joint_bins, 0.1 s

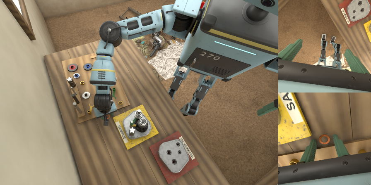R joints 93 60 -104 78 -93 60 -24, 487 -458 772, 0 0 -100, 70 -72 0, 44. L joints 120 40 -66 113 110 -114 79, 394 178 1181, 0 0 -100, 0 -100 0, 110. Torso joints 459. Base. Camera 724 -252 1624, -47 -9 -88, -34 93 9

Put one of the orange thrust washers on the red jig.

128 128 128 129 127 128 129 9 128 128 128 128 128 128 128 255 128 128 128 128
